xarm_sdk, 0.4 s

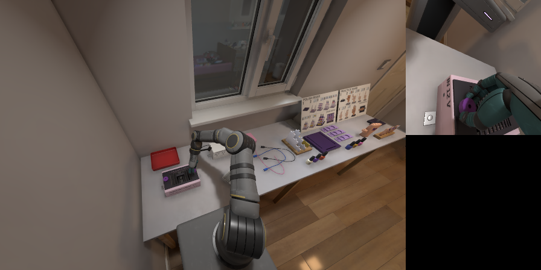R 452 37 91, 1 0 -100, -75 66 -1, 21, tips 12 23 104, 21 56 105, 6 57 105. Base. Camera 18 132 820, 68 -24 -70, -33 -94 0
arm.set_servo_cartesian([452.3, 37.0, 91.1, -179.5, 0.4, -131.3])
arm.set_gripper_position(220)
arm.move_thumb(12.3, 22.9, 104.1)
arm.move_index(20.5, 56.2, 105.4)
arm.move_middle(5.5, 56.6, 105.1)
base.move(0.0, 0.0, 0.0)

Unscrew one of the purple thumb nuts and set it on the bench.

arm.set_servo_cartesian([452.3, 36.4, 91.8, -180.0, -0.3, -94.9])
arm.set_gripper_position(227)
arm.move_thumb(12.4, 21.8, 104.1)
arm.move_index(20.4, 57.4, 105.4)
arm.move_middle(5.6, 57.1, 105.1)
base.move(0.0, 0.1, 0.0)
